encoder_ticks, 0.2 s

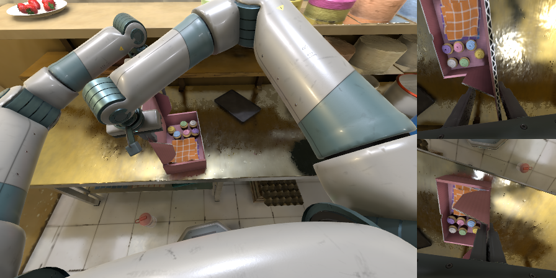R joints 104 -3 -103 113 81 -83 118, 479 117 218, 34 -3 -94, 2 100 -3, 3. L joints 79 21 -68 84 -109 100 -123, 714 97 224, 14 -4 -99, 1 100 -4, 51. Torso joints 766. Base. Head -12 54. Camera 128 -13 661, 57 -12 -81, -20 -98 0
3237,2011,880,3335,2966,1108,3390,3,2949,2291,1269,3001,812,3184,646,51,766,0,0,2048,1917,2666

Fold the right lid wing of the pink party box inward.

3237,2012,879,3335,2965,1109,3385,0,2949,2290,1270,3002,817,3188,648,45,766,0,0,2048,1917,2666
